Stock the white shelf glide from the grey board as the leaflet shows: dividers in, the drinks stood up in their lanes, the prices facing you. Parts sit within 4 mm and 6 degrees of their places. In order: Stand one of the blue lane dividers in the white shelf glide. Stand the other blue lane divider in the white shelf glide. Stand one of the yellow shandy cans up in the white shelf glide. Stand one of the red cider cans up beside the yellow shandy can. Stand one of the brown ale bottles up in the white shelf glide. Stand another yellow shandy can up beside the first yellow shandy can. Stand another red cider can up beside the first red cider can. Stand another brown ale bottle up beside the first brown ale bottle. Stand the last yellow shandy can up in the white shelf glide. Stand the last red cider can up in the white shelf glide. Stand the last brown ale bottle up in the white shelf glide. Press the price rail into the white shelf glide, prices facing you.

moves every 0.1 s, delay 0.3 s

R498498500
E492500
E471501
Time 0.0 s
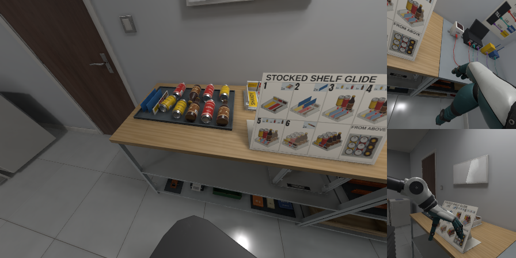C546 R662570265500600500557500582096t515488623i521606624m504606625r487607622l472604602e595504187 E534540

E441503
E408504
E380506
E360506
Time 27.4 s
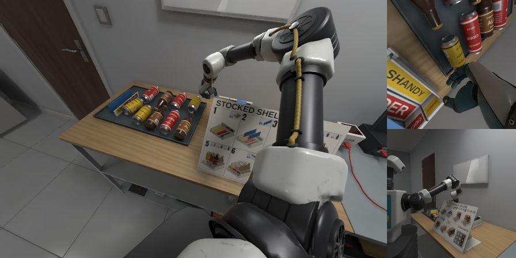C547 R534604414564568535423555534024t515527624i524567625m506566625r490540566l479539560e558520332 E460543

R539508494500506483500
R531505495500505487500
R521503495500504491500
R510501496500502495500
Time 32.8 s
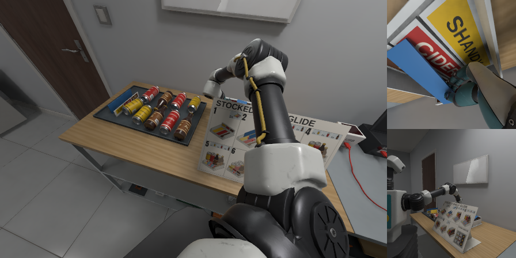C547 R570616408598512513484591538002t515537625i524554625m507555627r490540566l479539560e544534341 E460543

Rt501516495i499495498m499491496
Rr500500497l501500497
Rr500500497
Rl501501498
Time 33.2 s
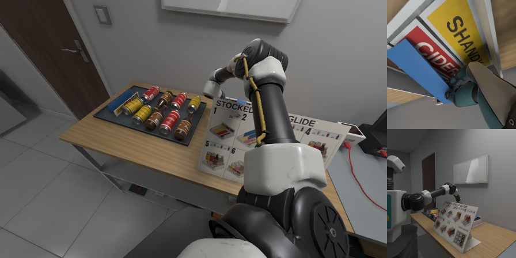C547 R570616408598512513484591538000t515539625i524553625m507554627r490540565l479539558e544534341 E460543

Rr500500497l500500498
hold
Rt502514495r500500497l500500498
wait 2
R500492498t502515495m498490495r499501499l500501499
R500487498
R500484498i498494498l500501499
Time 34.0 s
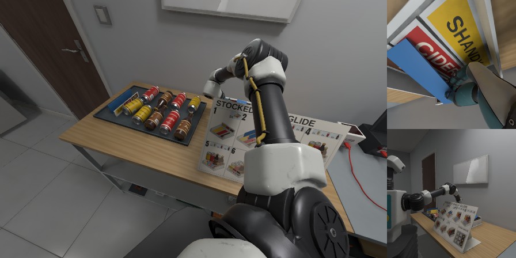C547 R570616408598512513484591538000t515539625i524553625m507554627r491540558l479540553e544534341 E460543

R499483498t502516494r500501499l500501499
R497478499500499503500i498494497
R495475500500498507500
R493472500500497511500i499492497m500493497r500502499
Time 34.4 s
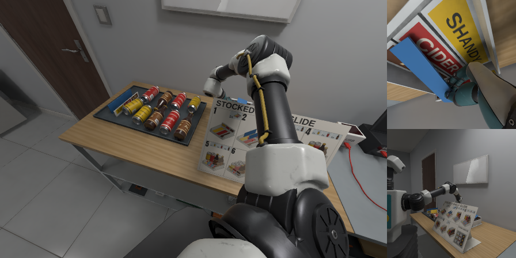C547 R570613408598512513484591538000t516539625i524554625m506553626r490541557l479541552e545532340 E460543

R491473500500496513500t500515495
R486476500500495514500
R482481501500495514500
R479486502500495514500
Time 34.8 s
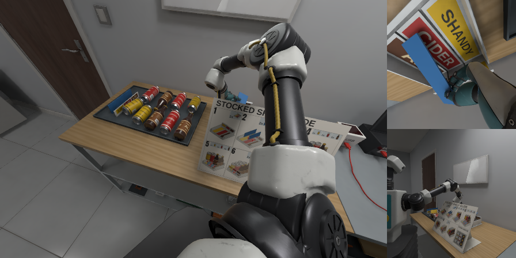C547 R568604409597521515475589538000t516540625i523555625m506552626r490542556l478541551e552525336 E460543

R477490502500495515500
R477493502500495515500
R477494502500495515500
R477495501500495515500
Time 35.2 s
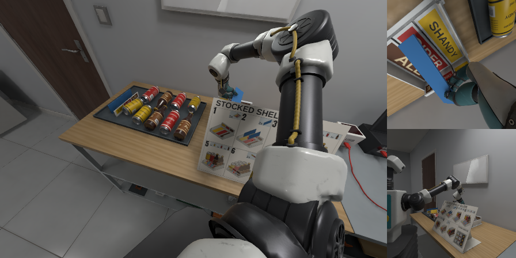C547 R560597410589540522454582535000t516539625i524554625m507552626r490543556l478541551e559520332 E460543

R476495501500495515500
R476495502500495515500t499516494
R476495502500495515500
R477495502500495515500
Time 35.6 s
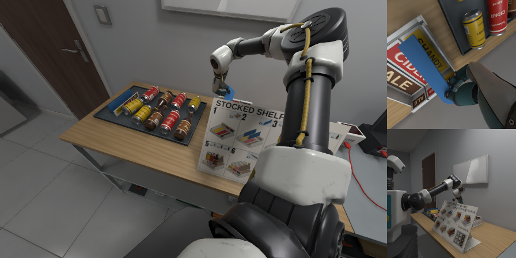C547 R550596412576558528435570531000t516539625i524554625m507552626r490543556l478541551e563520330 E460543

R477495502500495516500
R477495502500495516500
R477495502500495515500
R476495502500495515500
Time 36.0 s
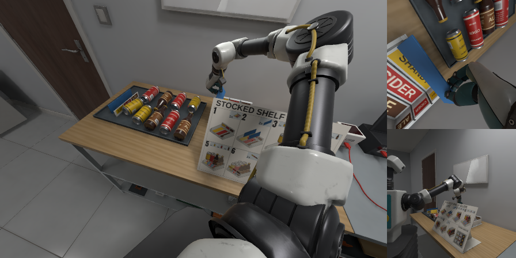C547 R539596414560573533420554526000t516539625i524554625m507552626r490543556l478541551e565520329 E460543

R477496502500495515500
R477496502500495515500
R478497502500495515500
R477497502500495516500
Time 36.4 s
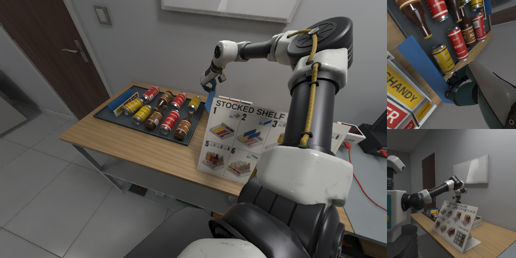C547 R528595415540584536408535519000t516539625i524554625m507552626r490543556l478541551e567523329 E460543

R478497501500495515500
R482496501501496512500
R486496500501497509500
R493497499500498505500
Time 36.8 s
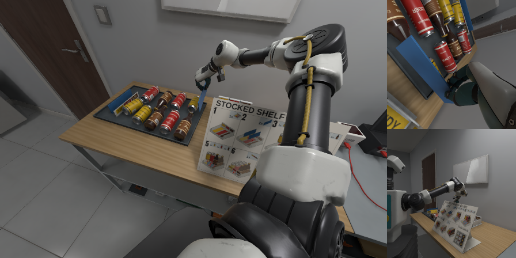C547 R518594417518591538402514512000t516539625i524554625m507552626r490543556l478541551e567525330 E460543

R497498498500499502500
hold
hold
hold
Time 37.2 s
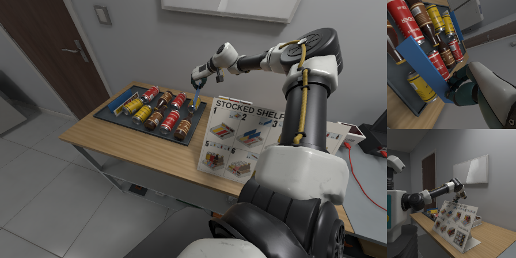C547 R512594418504592539400501508000t516539625i524554625m507552626r490543556l478541551e567527331 E460543

B498498497
Rt498516494m499494497 B492494488
B484487477
B476482467
B471478460
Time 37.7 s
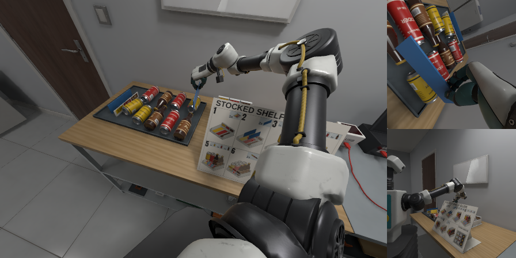C547 R511594418504592539400501508000t516539625i524554625m507552626r490543556l478541551e567527331 E460543

R502497497500500501500 B470478458
B474480463
R495498498 B479484470
B487490482
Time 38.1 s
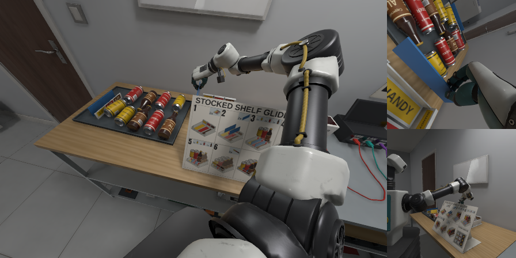C547 R513594418504592539400501508000t515539625i524554625m506553626r490543556l478541551e568527331 E460543

hold
hold
hold
hold
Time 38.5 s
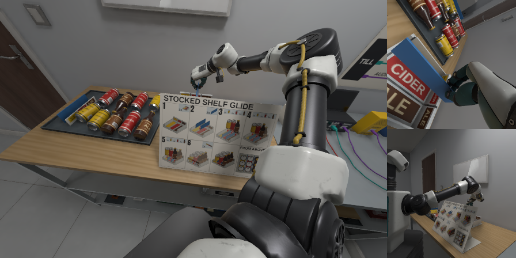C547 R510594418503592539400500507000t515539625i524554625m506553626r490543556l478541551e565527332 E460543

hold
hold
hold
hold
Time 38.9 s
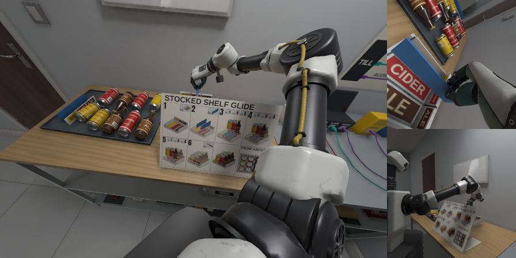C547 R511594418503592539400501507000t515539625i524554625m506553626r490543556l478541551e567527331 E460543

R504500498499499502500
R510502497499499504500
R514503497499499505500
R512502497499498505500
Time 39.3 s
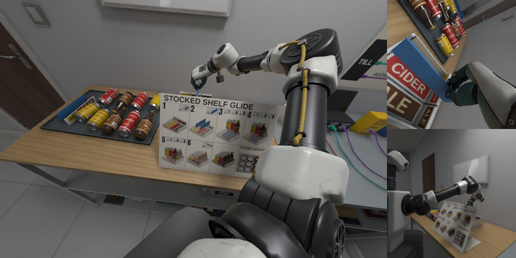C547 R511594418503592539400500507000t515539625i524554625m506553626r490543556l478541551e567527331 E460543

R507500498
hold
hold
R499501498
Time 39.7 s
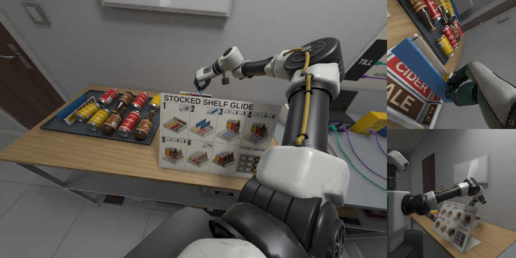C547 R516596418496593537400494505000t515539625i524554625m506553626r490543556l478541551e571531331 E460543

R500505499
R500507499499500500500
R500506500
R499504499
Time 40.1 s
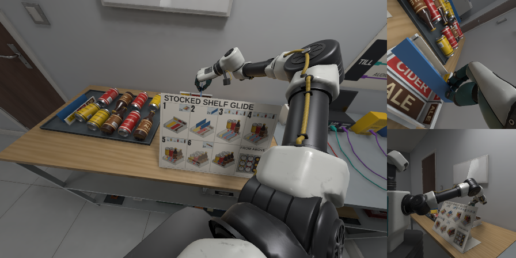C547 R516596418496593537400493505000t515539625i524554625m506553626r490543556l478541551e571531331 E460543

R500503498
R502502497
R503500497
R502500498
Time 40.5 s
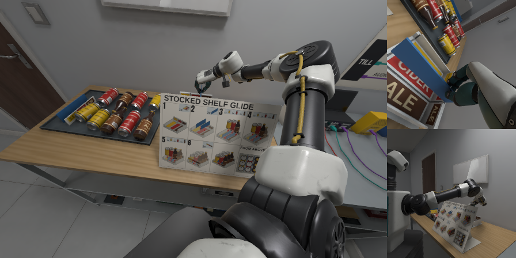C547 R516600419496593536400493505000t515539625i524554625m506553626r490543556l478541551e570532332 E460543

R500502498t500516494i498492497
R499504498
R499504498
R499502498
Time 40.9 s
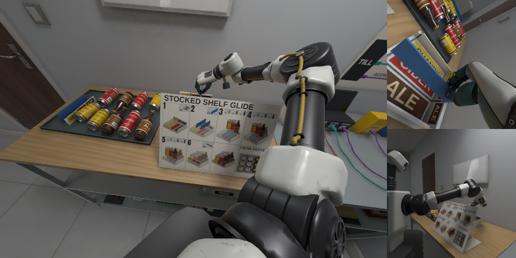C547 R517601418496593536400493505000t515539625i524554625m506553626r490543556l478541551e570533332 E460543

hold
hold
hold
R500505498500501500500
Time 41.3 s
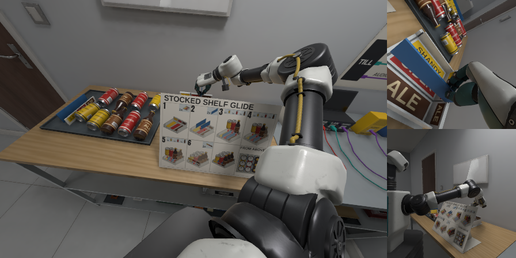C547 R517603418496593536400493505000t515539625i524554625m506553626r490543556l478541551e570533332 E460543

R501514498
R501519498
R501520499
R500516499500500501500
R500511498
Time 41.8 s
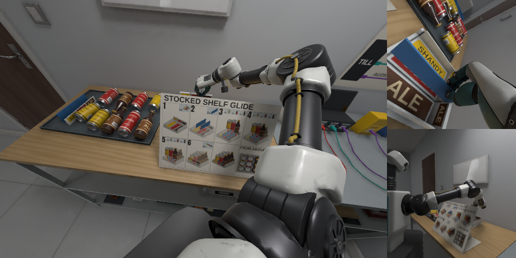C547 R516607418496593536400493506000t515539625i524554625m506553626r490543556l478541551e569534333 E460543

R500507498
R500506498
R500504500
R500503501
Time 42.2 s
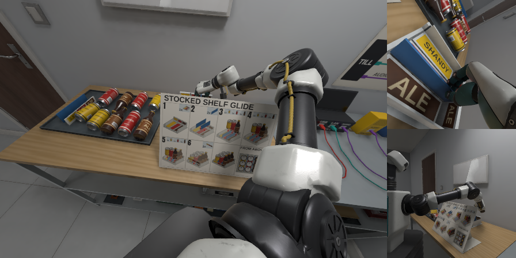C547 R517615419495593536400492506000t515539625i524554625m506553626r490543556l478541551e567537334 E460543

hold
hold
hold
hold
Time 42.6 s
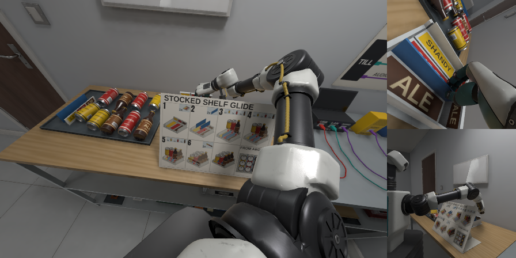C547 R517617419495593536400493506000t515539625i524554625m506553626r490543556l478541551e565538335 E460543

hold
Rt500508497i499496498m500497499
Rt499500500i500499500m500499500
Rt500498500i500502500m500502500
R500498498t500496500i500504500m500504500
Rt500491499i501511500m500511499r500499502l500499501
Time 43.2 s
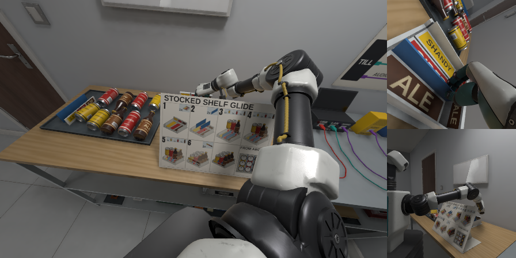C547 R517618420495593536400492506000t515539625i524554625m506553626r490543556l478541551e565538335 E460543

Rt500493499i500509500m500509499r500497503l501497503
Ri500504500m500505499r500498506l501498505
Rt500499500r500499504
R500491498t500501500m500499500l500500502
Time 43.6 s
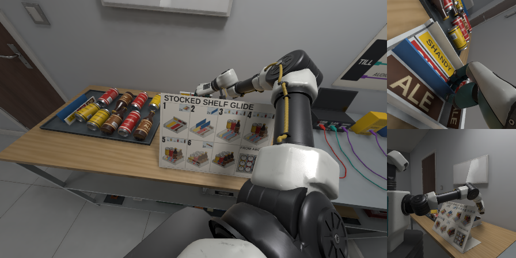C547 R517618420495593536400492506017t515531624i524563625m506563626r490542557l478540552e565538335 E460543

R500481498r500500502l500500502
R500472498
R501471498r500500502
R500477498r500500502l500500502
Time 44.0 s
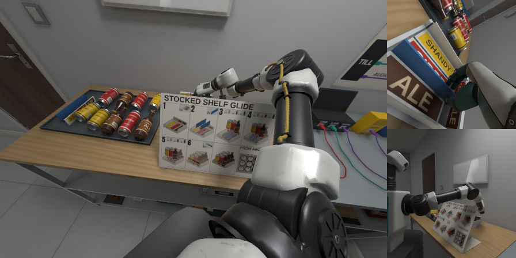C547 R517616419495593536400493506018t515530624i524563625m506563625r490541561l479539556e566537335 E460543

R500488498r500500502
Rr500500502
hold
hold
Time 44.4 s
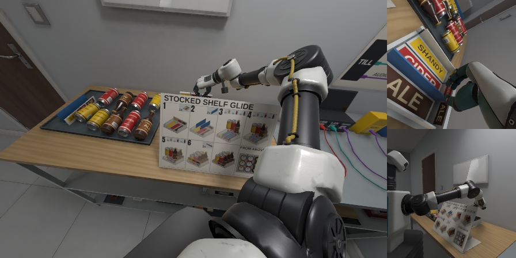C547 R517606420495593536400492506017t515531624i524563625m506563625r490540564l478539558e568535333 E460543

hold
B502503500
B506509501
B510515501
B514522502
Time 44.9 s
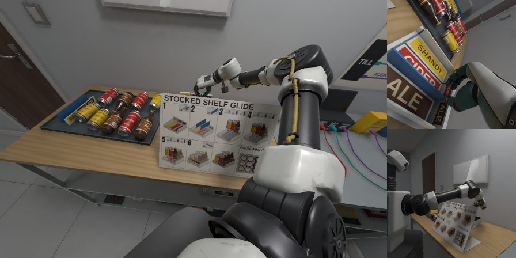C547 R517606420495593536400492506017t515531624i524563625m506563625r490540566l478539559e568534333 E460543

B519528503
B523533503
B526538503
B528543504
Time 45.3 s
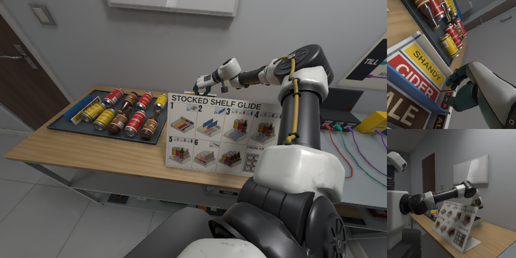C547 R516606419495593536400492506017t515531624i524563625m506563625r490540566l478539559e569534333 E460543

B531548504
B534552504
B537554505
B538556505
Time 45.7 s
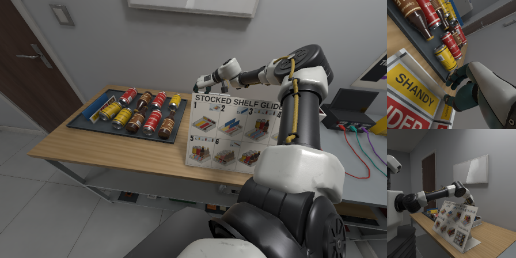C547 R516607419495593536400492506017t515531624i524563625m506563625r490540566l478539559e571534333 E460543

B539559505
B539559505
B540561506
B540560506
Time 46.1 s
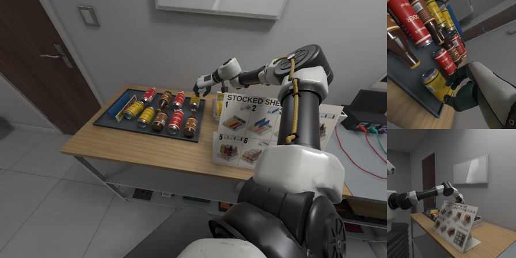C547 R517607419495593536400493506017t515531624i524563625m506563625r490540566l478539559e572534333 E460543

B539559505
B538557505
B536554505
B535552505
